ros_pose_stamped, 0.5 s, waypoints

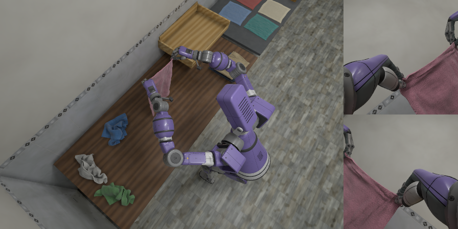R 694 -132 489, 66 26 -70, 65 26 71, 0, tips 17 38 125, 21 51 126, 8 50 127, -13 47 122. L 694 130 489, 65 -29 -70, -64 28 -71, 0, tips 17 -41 125, 22 -53 126, 3 -48 127, -12 -47 122. Base. Camera 160 604 1583, 24 -33 -91, -79 -62 2
right_pose: {position: {x: 0.6937, y: -0.1317, z: 0.4888}, orientation: {x: 0.520, y: 0.762, z: 0.318, w: 0.217}}
right_gripper: {position: 0.0000}
right_thumb: {thumb_x: 0.0173, thumb_y: 0.0375, thumb_z: 0.1253}
right_index: {index_x: 0.0208, index_y: 0.0506, index_z: 0.1257}
right_middle: {middle_x: 0.0083, middle_y: 0.0502, middle_z: 0.1271}
right_ring: {ring_x: -0.0125, ring_y: 0.0466, ring_z: 0.1220}
left_pose: {position: {x: 0.6942, y: 0.1304, z: 0.4891}, orientation: {x: -0.504, y: 0.773, z: -0.323, w: 0.212}}
left_gripper: {position: 0.0000}
left_thumb: {thumb_x: 0.0167, thumb_y: -0.0407, thumb_z: 0.1249}
left_index: {index_x: 0.0220, index_y: -0.0533, index_z: 0.1264}
left_middle: {middle_x: 0.0033, middle_y: -0.0484, middle_z: 0.1266}
left_ring: {ring_x: -0.0123, ring_y: -0.0467, ring_z: 0.1219}
base: {forward: 0.0000, left: 0.0000, turn_left: 0.000}

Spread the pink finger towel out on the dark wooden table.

right_pose: {position: {x: 0.7438, y: -0.1325, z: 0.4869}, orientation: {x: 0.509, y: 0.751, z: 0.347, w: 0.236}}
right_thumb: {thumb_x: 0.0191, thumb_y: 0.0717, thumb_z: 0.1084}
right_index: {index_x: 0.0190, index_y: 0.0316, index_z: 0.1166}
right_middle: {middle_x: 0.0050, middle_y: 0.0381, middle_z: 0.1200}
right_ring: {ring_x: -0.0125, ring_y: 0.0470, ring_z: 0.1220}
left_pose: {position: {x: 0.7434, y: 0.1307, z: 0.4870}, orientation: {x: -0.506, y: 0.754, z: -0.347, w: 0.235}}
left_thumb: {thumb_x: 0.0193, thumb_y: -0.0727, thumb_z: 0.1089}
left_index: {index_x: 0.0192, index_y: -0.0324, index_z: 0.1169}
left_middle: {middle_x: 0.0054, middle_y: -0.0376, middle_z: 0.1200}
left_ring: {ring_x: -0.0124, ring_y: -0.0472, ring_z: 0.1215}
